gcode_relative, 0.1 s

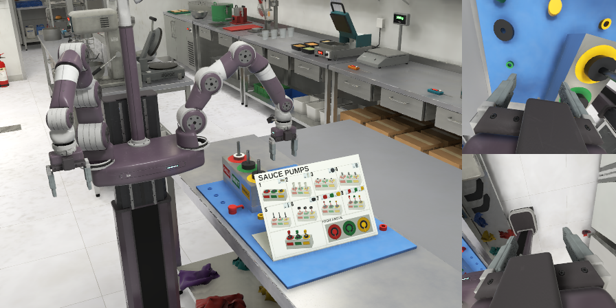R 359 -311 345, 0 0 -100, 0 -100 0, 94. L 110 564 192, -1 -1 -100, -2 -100 1, 89. Base. Camera 1901 -416 1023, -86 36 -37, 40 92 -4

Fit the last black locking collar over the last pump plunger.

T2 G91 G1 X9.6 Y15.6 Z-14.8 A0.2 B0.0 C6.1 S89.3
